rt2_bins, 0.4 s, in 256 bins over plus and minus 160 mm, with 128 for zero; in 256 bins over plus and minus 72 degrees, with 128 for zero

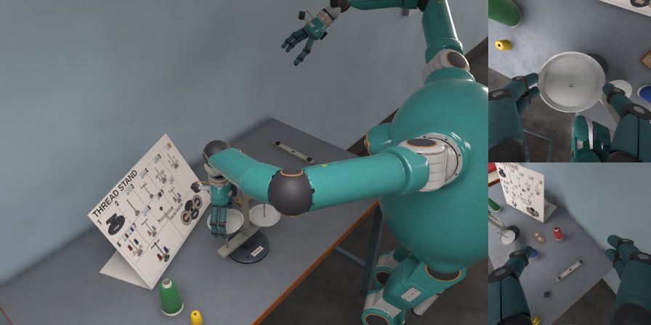R 541 -294 434, 57 43 -70, 60 -80 0, 114, tips 0 -66 146, 12 65 147, -12 65 146. L 506 330 198, 0 -1 -100, 23 -97 1, 96, tips 0 60 146, 12 -53 146, -12 -53 146. Base. Camera 31 1092 1088, 37 -70 -61, -90 -43 -5

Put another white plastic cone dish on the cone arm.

0 128 128 128 128 128 128 24 128 128 128 128 128 128 128 128 128 132 127 115 128 128 128 89 128 128 128 128 128 128 128 128 128 128 128 128
